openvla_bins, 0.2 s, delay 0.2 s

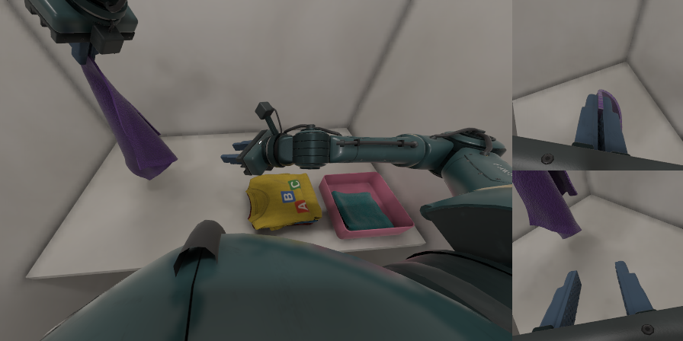R -62 -47 440, -76 -4 64, 50 -66 55, 40. L -318 -212 314, -74 18 64, 46 -57 69, 3. Base. Head -14 50. Camera 1334, 0 -64 -77

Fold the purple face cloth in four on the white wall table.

128 128 128 128 128 128 93 128 128 128 128 128 128 0 128 128 128 128 128
